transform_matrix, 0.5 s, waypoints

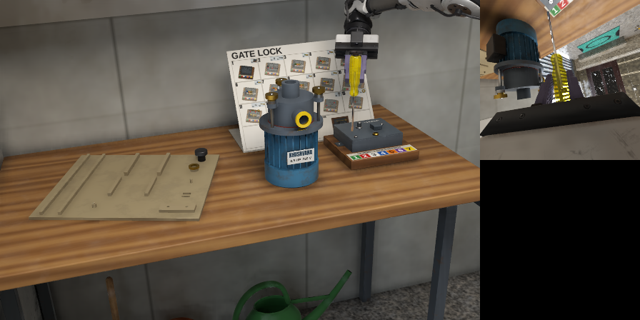R 770 246 235, -44 62 -65, -81 -59 -1, 26. Base. Camera -117 1406 663, 69 -59 -41, -66 -75 -5
matrix: 0.385 -0.809 -0.443 0.770 -0.519 -0.587 0.621 0.246 -0.763 -0.009 -0.646 0.235; gripper: 0.026
base: 0.000 0.000 0.000

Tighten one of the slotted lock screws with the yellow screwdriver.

matrix: 0.385 -0.811 -0.441 0.766 -0.525 -0.585 0.618 0.241 -0.759 -0.006 -0.651 0.231; gripper: 0.000
